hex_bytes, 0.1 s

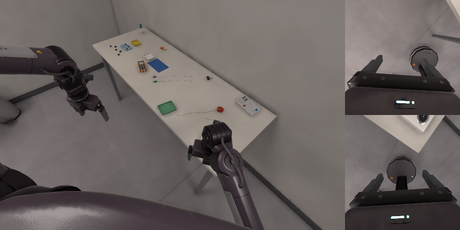R 132 603 216, 1 100 -1, 97 -1 -24, 110. L -344 557 403, 1 100 -1, 97 -1 -24, 110. Base. Camera 1618, 1 81 59, 100 -1 0

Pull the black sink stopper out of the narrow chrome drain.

7F58137FD8038098000007F48137F380480980100080780F807
